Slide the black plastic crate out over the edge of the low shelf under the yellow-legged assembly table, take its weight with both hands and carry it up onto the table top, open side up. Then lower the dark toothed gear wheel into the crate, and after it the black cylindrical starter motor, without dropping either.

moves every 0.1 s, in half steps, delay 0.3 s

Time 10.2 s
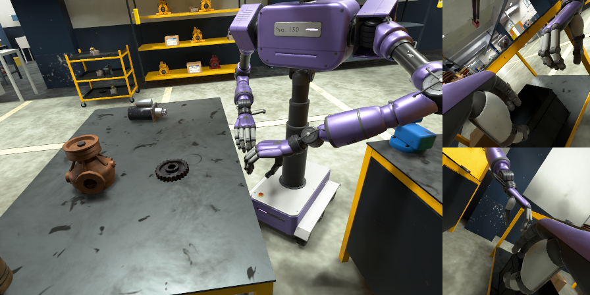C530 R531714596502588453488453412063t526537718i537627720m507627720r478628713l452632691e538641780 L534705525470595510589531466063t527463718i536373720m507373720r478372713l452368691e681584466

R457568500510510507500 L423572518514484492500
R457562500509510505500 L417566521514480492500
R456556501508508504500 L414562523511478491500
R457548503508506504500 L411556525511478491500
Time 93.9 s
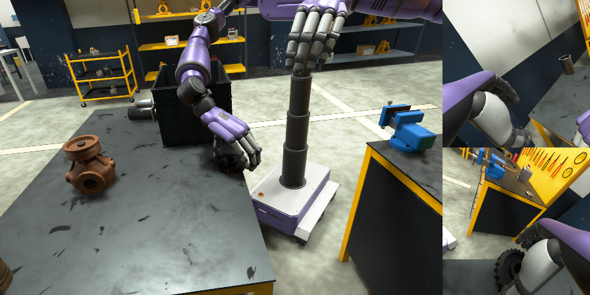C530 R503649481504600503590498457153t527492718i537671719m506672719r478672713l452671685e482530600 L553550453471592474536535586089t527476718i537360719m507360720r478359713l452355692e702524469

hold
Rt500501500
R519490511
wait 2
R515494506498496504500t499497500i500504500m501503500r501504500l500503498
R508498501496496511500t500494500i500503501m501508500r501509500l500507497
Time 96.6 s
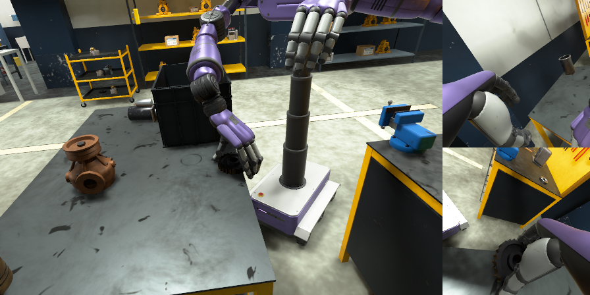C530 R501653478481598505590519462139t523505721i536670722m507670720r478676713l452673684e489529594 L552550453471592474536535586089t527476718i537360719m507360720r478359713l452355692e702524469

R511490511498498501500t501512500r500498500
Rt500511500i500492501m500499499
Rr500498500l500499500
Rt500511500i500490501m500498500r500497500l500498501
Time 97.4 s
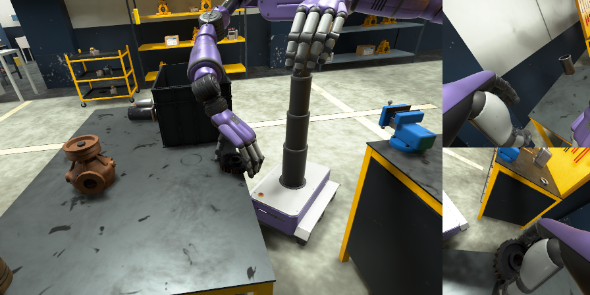C530 R502653479482598505591519462131t525509721i536666722m507668720r479671713l452672685e488529595 L553550453471592474536535586089t527476718i537360719m507360720r478359713l452355692e702524469

Rt500497500i500502500m500504500r500504500l500504498
Rt500497501m500505500r501505500l501501500
Rt500497501i500504500m500505500r500505500l501500500
Rt501489499i500507499m500510500r500508500l500504498
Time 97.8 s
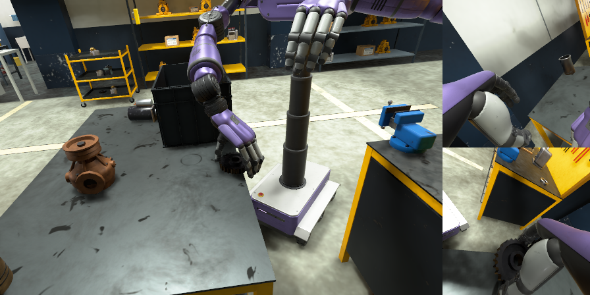C530 R502653479482598505591519462136t524507720i536669722m507670720r478673713l452673684e488529595 L553550453471592474536535586089t527476718i537360719m507360720r478359713l452355692e702524469

Rt501485497i500509498l499506497
R512492509t501484497i500507498m500506500l498511494
Rt501488498l499506497
Rt501493498l500503499
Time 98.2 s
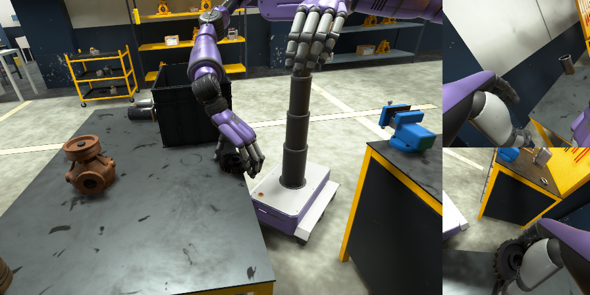C530 R502653479481598505591519462159t525494719i536677720m507680720r478682713l452677682e488529595 L553550453471592474536535586089t527476718i537360719m507360720r478359713l452355692e702524469

hold
Rt500499500l500499500
R513492513500500500500t500499500
R516494518503500498500i500501500l499500500
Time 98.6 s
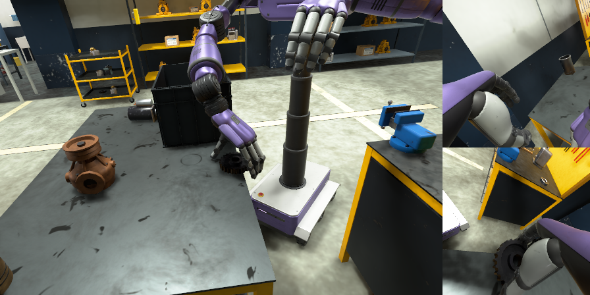C530 R502653479481598505591519462168t526484717i536680719m507681720r478682713l451681680e489529595 L553550453471592474536535586089t527476718i537360719m507360720r478359713l452355692e702524469

R515494519
hold
hold
hold
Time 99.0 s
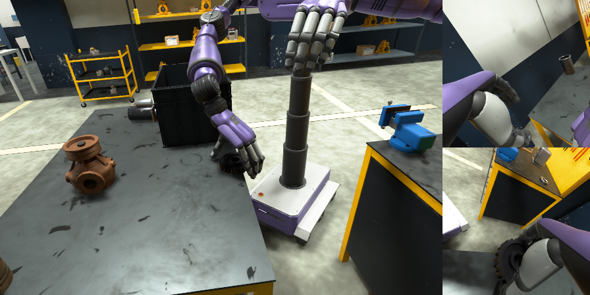C530 R503653480483598507591518462168t526483717i536679719m507681720r478682713l452676682e489529595 L553550453471592474536535586089t527476718i537360719m507360720r478359713l452355692e702524469

R515492509
R519492508
R523494507
R517494509
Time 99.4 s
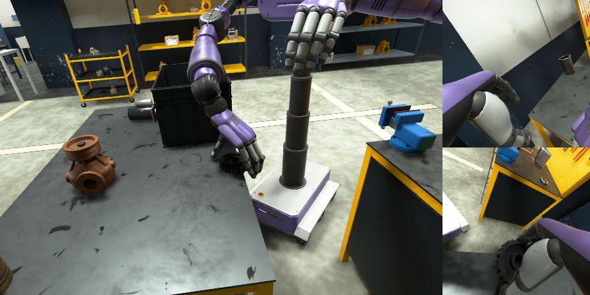C530 R502653480483598507591519462168t526483717i536679719m507681720r478682713l451677682e489529595 L553550453471592474536535586089t527476718i537360719m507360720r478359713l452355692e702524469

hold
hold
Rt500506501i500498500m500497500r500496500l500496502
Rt500507501i500497500m500496500r500495500l500495503
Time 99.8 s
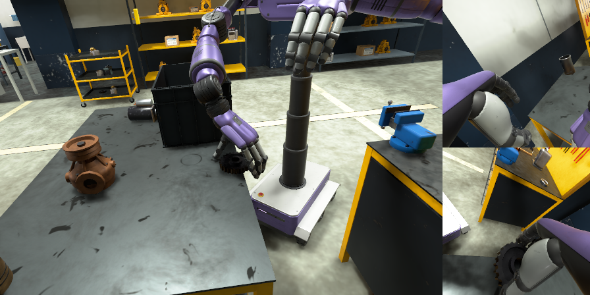C530 R504654480482598507591519462168t526483717i536679719m507681720r478682713l451677682e491530594 L553550453471592474536535586089t527476718i537360719m507360720r478359713l452355692e702524469

Rm500496500r500495500l500495503
Rm500496500r500495500l500496502
R511490511m500496499r500495500l500497501
Rm500496499r500495500l500496502
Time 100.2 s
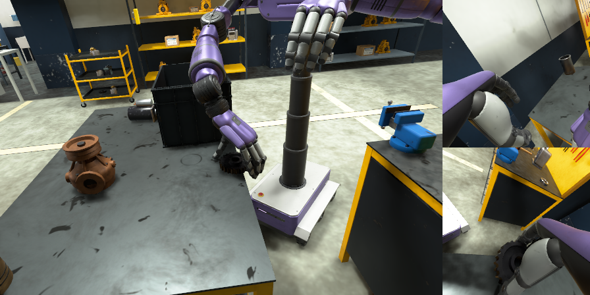C530 R504654479483598507591519462157t526490717i536669722m507677720r479677713l451671685e491530594 L553550453471592474536535586089t527476718i537360719m507360720r478359713l452355692e702524469

Rt500495500i501512497m500495500r500495500l500495502
Rm500494501r500495500l499495502
Rm500494500r500495500l500497501
Rm499495500r499495500l500496502
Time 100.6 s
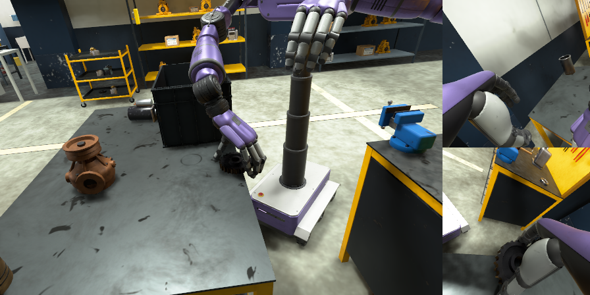C530 R504654479483598507591519462158t526488718i536673721m507671719r479670713l452664688e491530594 L553550453471592474536535586089t527476718i537360719m507360720r478359713l452355692e702524469

Rm499495500r499495500l500490502
Rm500495500r500495500l500490502
Rm500495500r500495500l500496500
Rm500495500r500495500
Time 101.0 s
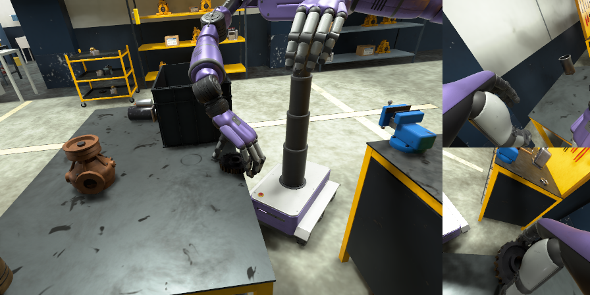C530 R504654479483598507591519462160t526485717i537678720m507664719r478664713l452652692e491530594 L553550453471592474536535586089t527476718i537360719m507360720r478359713l452355692e702524469

Rm500495500r500495500
Rm500495500r500495500
Rm500495500r500495500l498506497
Rt500507502i500499500m500499500r500508500l498520494
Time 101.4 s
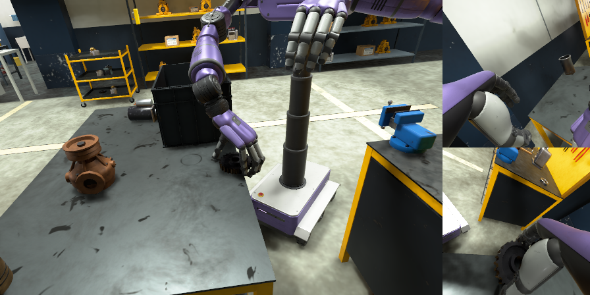C530 R504654479483598507591519462157t526485717i537678720m507658719r478657713l454646694e491530594 L553550453471592474536535586089t527476718i537360719m507360720r478359713l452355692e702524469

Rt500517504i500494502m500497500
Rt500526505i500490503m500495500
Rt500524504i500492502m500494500
Rm500493499
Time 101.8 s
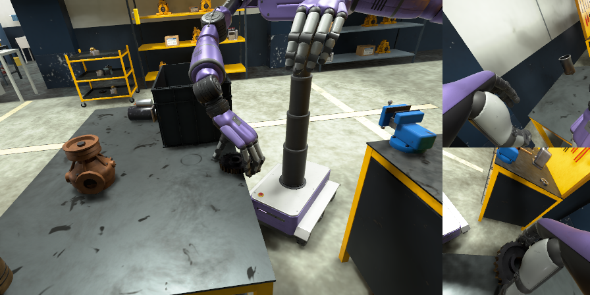C530 R504654479483598507591519462147t526492719i537674721m507656719r478662713l451664688e491530594 L553550453471592474536535586089t527476718i537360719m507360720r478359713l452355692e702524469

Ri500497501m501491499
hold
hold
Rt500508501i500501500m500496500l500501500
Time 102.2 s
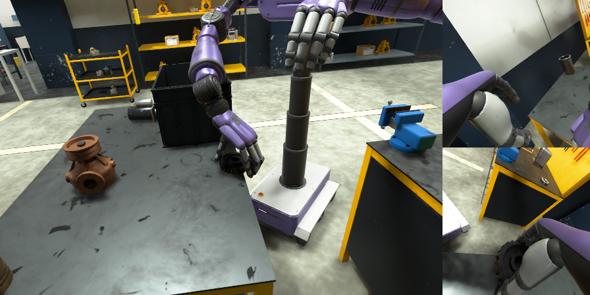C530 R503654480482598507591520462134t527500721i537666723m507656719r478664713l452664688e491529594 L553550453471592474536535586089t527476718i537360719m507360720r478359713l452355692e702524469

Rt499500500m499500500l500501500
Rt500499500i500502500m500502500r500502500
Rt500498500i500502500m500503500r500503500l500502499
Rt501498500m501504500r500505500l500505498
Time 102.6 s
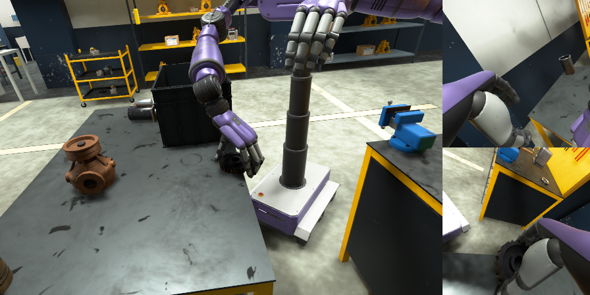C530 R504654480482598507591519462137t526498720i537667723m506656719r478664713l452665688e491530594 L553550453471592474536535586089t527476718i537360719m507360720r478359713l452355692e702524469

Rt500495499i500505499m500512500r500512500l499512495
Rt500490498i500510498m500520500r500511500l499516492
Rt500488497i500511497m500521500r500510500
Ri500508498r500508500l499509495
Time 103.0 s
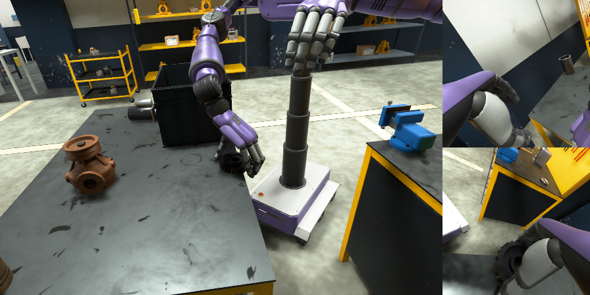C530 R504654479483598507591519462149t526493719i537670722m506666720r478674713l452670685e491530594 L553550453471592474536535586089t527476718i537360719m507360720r478359713l452355692e702524469

Rt500495499i500505499
R510490510499500498500i500504499
R507486510496500495500t500499500l499504498
R509484511494500495500
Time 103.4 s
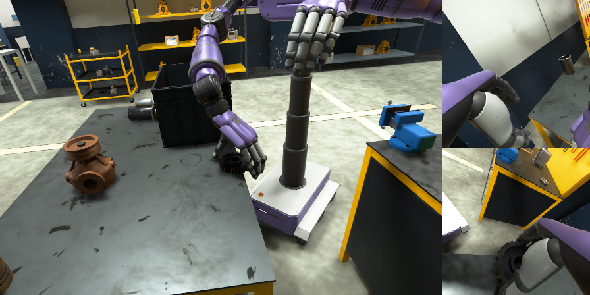C530 R504654479483598507591519462168t526482716i537681719m506683720r478684713l452677682e491530594 L553550453471592474536535586089t527476718i537360719m507360720r478359713l452355692e702524469

Rt500499500
hold
R517490509
hold
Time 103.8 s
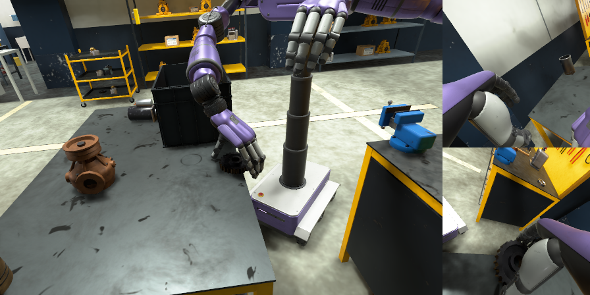C530 R503653479485599505590516460168t526482716i537682718m507683719r478684713l451681680e486530597 L553550453471592474536535586089t527476718i537360719m507360720r478359713l452355692e702524469

hold
hold
R512492509t500503501i500498501m500497500r500497500l500498501
R513492507
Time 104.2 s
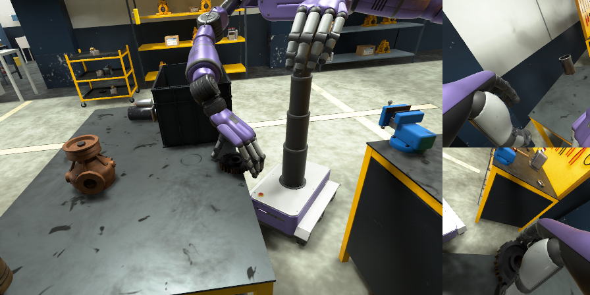C530 R503653480486599505591515461168t526481716i537682718m507683719r478684713l451681680e486530597 L553550453471592474536535586089t527476718i537360719m507360720r478359713l452355692e702524469

Rt500507501i500492501m500496500r500495500l500497502
R510492507500498500500t500506501i500496501m500496500r500495500
Rt500506500i500499499m500495500r500495500
Rt500505500m500495500r500495500l500496502
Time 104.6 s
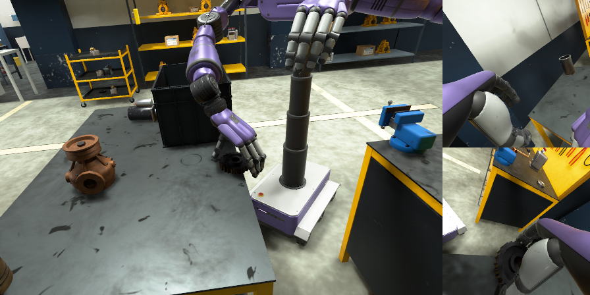C530 R504653479485599505591515461162t527487718i536673721m507679719r478680713l451679681e486530597 L553550453471592474536535586089t527476718i537360719m507360720r478359713l452355692e702524469

Rt500505500i500510497m500495500r500495500l500496502
Rt500505500m500495500r500495500l500495502
Rt500505500m500495500r500495500l500495502
Rt500505500m500495500r500495500l499494503
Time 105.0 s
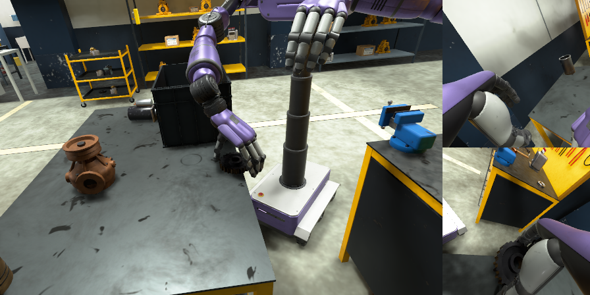C530 R504653479486599505591515461152t527493718i536670722m507674719r478674713l452672685e488530596 L553550453471592474536535586089t527476718i537360719m507360720r478359713l452355692e702524469

Rt499505500m500495500r500495500l499494503
Rt499505500m500495500r500495500l499495502
Rt500504500m500495500r500495500
Rt500499500m500495500r500495500l500495501
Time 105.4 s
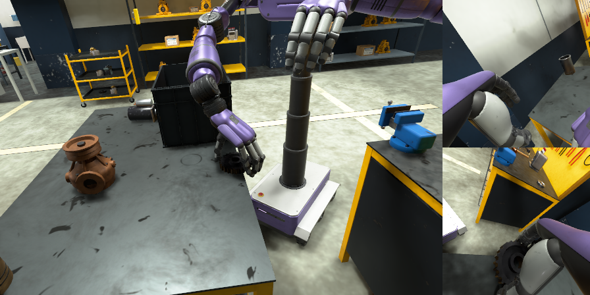C530 R503653479486599505591515461144t526501718i536676720m507667719r478667713l452661689e488530596 L553550453471592474536535586089t527476718i537360719m507360720r478359713l452355692e702524469

Rm500495500r500495500l500495501
Rt500505500i500503499m500499500r500505500l500512495
Rt500517501i500497501m500497500
Rt501527501i500492502m500495500
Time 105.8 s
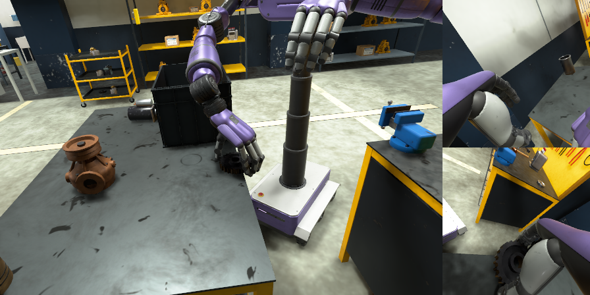C530 R504653479486599505591515461142t526501718i536676720m507662719r478661713l452654691e488530596 L553550453471592474536535586089t527476718i537360719m507360720r478359713l452355692e702524469

Rt501528500i500491502m500493499
Ri500492502m501490500r500499500
Rt500524499m501487499r500498500l500499501
Ri500494501
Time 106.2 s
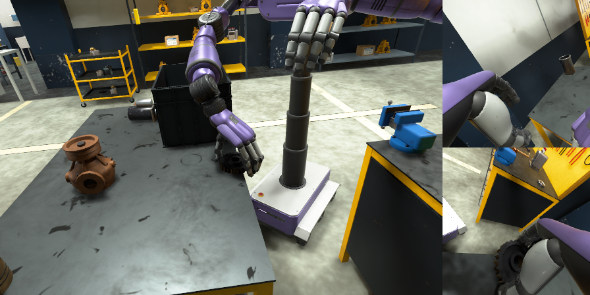C530 R503653480485599505591515461132t527508718i536669722m506664719r478667713l452668686e488530596 L553550453471592474536535586089t527476718i537360719m507360720r478359713l452355692e702524469

Rt500524500
R509490511498500501500r500499500
R507490510t501525500i500497501
hold
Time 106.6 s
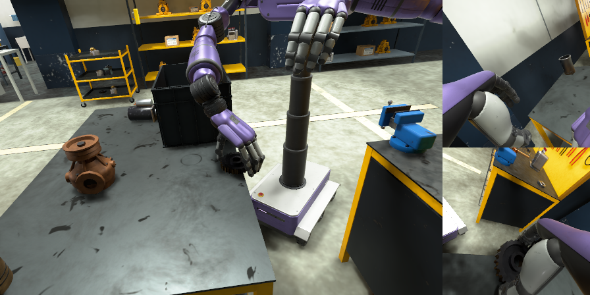C530 R504653479485599505591515461131t526508718i536667722m507663719r478666713l452667687e488530596 L553550453471592474536535586089t527476718i537360719m507360720r478359713l452355692e702524469

hold
Rt501523500i499491502
hold
R510492510498500501500
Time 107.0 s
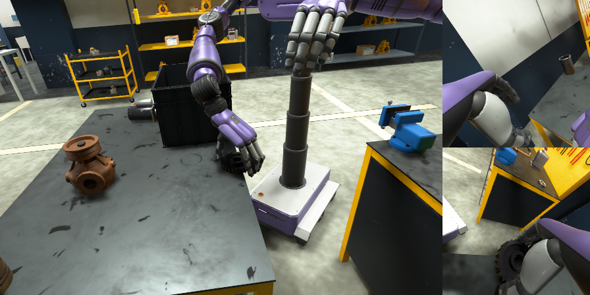C530 R504653480485599505591516461132t526509718i537671722m506663719r478665713l452667687e487530596 L553550453471592474536535586089t527476718i537360719m507360720r478359713l452355692e702524469

hold
hold
hold
Rt501522500i500494501m501489500
Rt501510500i500497500m500495500
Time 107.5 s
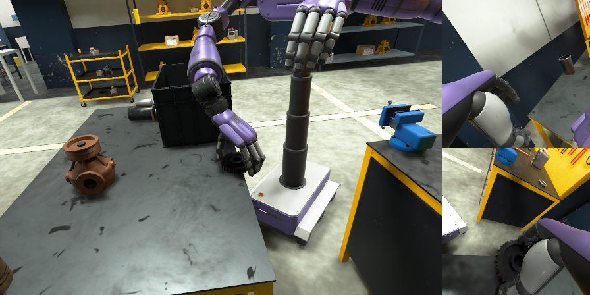C530 R504653480484599505591516461132t526508718i536670722m506663719r478665713l452667687e487530596 L553550453471592474536535586089t527476718i537360719m507360720r478359713l452355692e702524469

Rt500499500i500501500m500501500
Rt500498500i500504499m500502500r500502500l500502499
Rt500497500i500502500m500503500r500504500l500503499
Rt500497500i500501500m500504500r500505500l500504498
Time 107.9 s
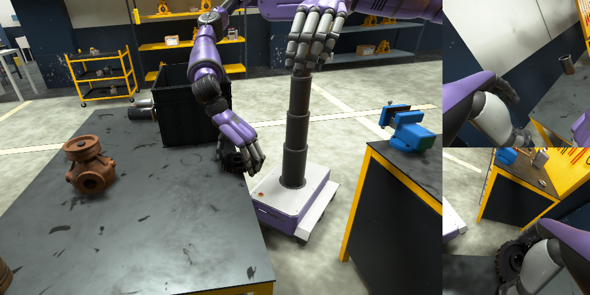C530 R504653480484599505591516461134t526507718i536670722m506664719r478665713l452667687e487530596 L553550453471592474536535586089t527476718i537360719m507360720r478359713l452355692e702524469

Rt501485500i500504499m501512500r500510500l500507497
Rt501483500i500508498m501515500r500512500l499510495
R506492508t501484499i500510497r500511500
Rt500492499i500509498
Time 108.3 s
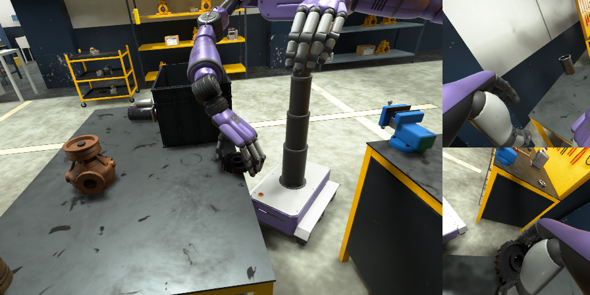C530 R504653480485599505591516461151t526496718i536673721m506673719r478674713l452673684e487530596 L553550453471592474536535586089t527476718i537360719m507360720r478359713l452355692e702524469

Rt500496499i500504499r500502500
hold
hold
hold
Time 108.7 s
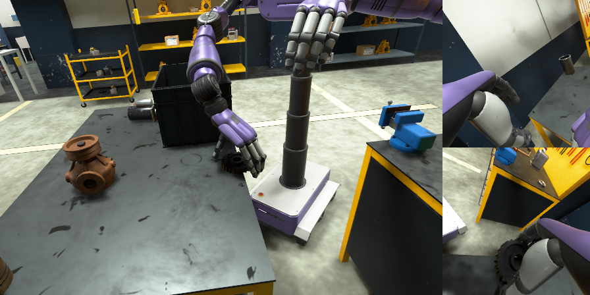C530 R504653480485599505591516461168t526484717i537683718m507681719r478682713l451679681e486530597 L553550453471592474536535586089t527476718i537360719m507360720r478359713l452355692e702524469

hold
R509484505
R508474501499498498500i500499500
R506468501i500498501
R515470506499498498500
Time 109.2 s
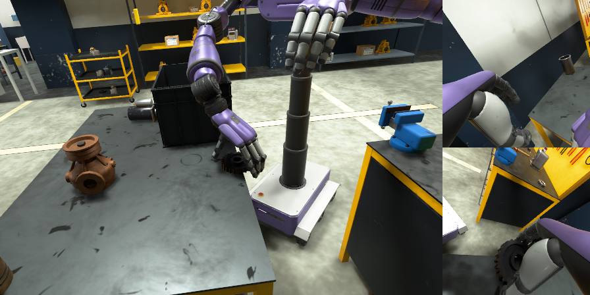C530 R504652479485599505591516461168t526483717i537683718m507681719r478682713l451679681e486530596 L553550453471592474536535586089t527476718i537360719m507360720r478359713l452355692e702524469

R512480509
hold
hold
R515492506t500501501i500497501m500498500r500499500l500499501
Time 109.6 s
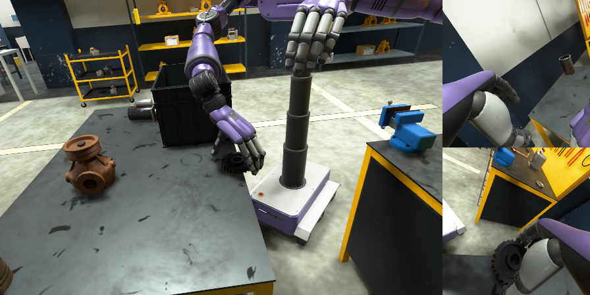C530 R503648479485599505590515460168t526483717i537681719m507681719r478682713l451679681e484528597 L553550453471592474536535586089t527476718i537360719m507360720r478359713l452355692e702524469

Rt500510501i500493501m500490500r500490500l500493504
Rt500510501i500494500m500489500r500489500l500496502
Rt500505500i500497499m500495500r500495500l500496502
Rt500502500i500497500m500497500r500497500
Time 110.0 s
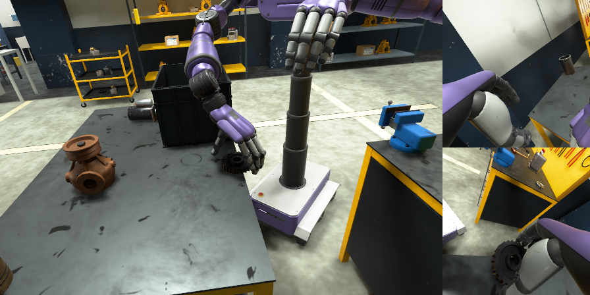C530 R504648479486599505591515461165t526486718i536677720m507678719r478679713l451675683e484528597 L553550453471592474536535586089t527476718i537360719m507360720r478359713l452355692e702524469

Rt500503500i500498500
Rt500501500m500499500r500499500
R510498507t500504500i500498500m500499500r500499500
R512504509t500499500
R512510509
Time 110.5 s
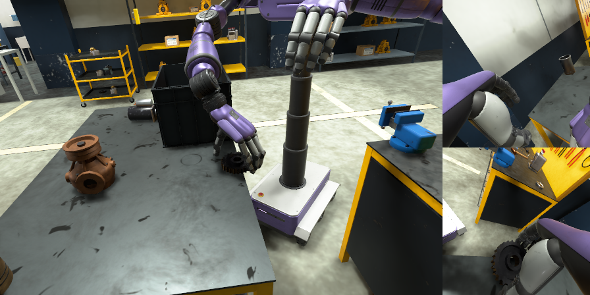C530 R504648479486599505591515461150t526495718i536671720m507670719r478671713l452670686e484528597 L553550453471592474536535586089t527476718i537360719m507360720r478359713l452355692e702524469

R505512509
R507508510
R505506509m500501500
hold
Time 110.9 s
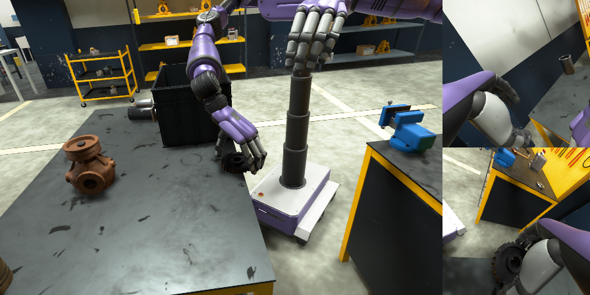C530 R505651479486599505591515461149t526494718i536670720m507670719r478671713l452670686e487530596 L553550453471592474536535586089t527476718i537360719m507360720r478359713l452355692e702524469

hold
hold
hold
hold
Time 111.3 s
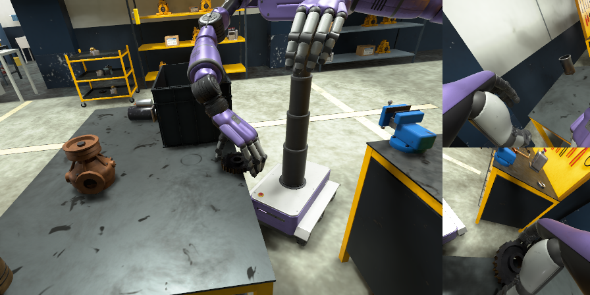C530 R505653479486599505591515461150t526494718i536670720m507670719r478671713l452670686e488531596 L553550453471592474536535586089t527476718i537360719m507360720r478359713l452355692e702524469

hold
R509492508500498500500
hold
hold
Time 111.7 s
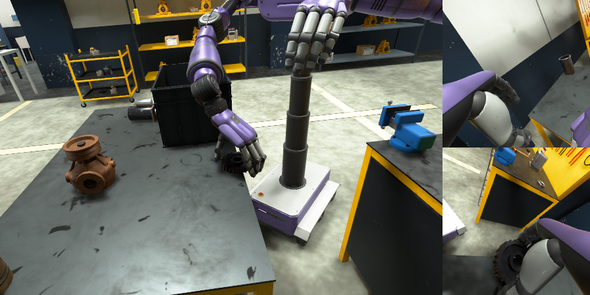C530 R504653479486599505591515461150t526494718i536670720m507670719r478671713l452670686e488531596 L553550453471592474536535586089t527476718i537360719m507360720r478359713l452355692e702524469

Rr500501500
hold
hold
R510490513
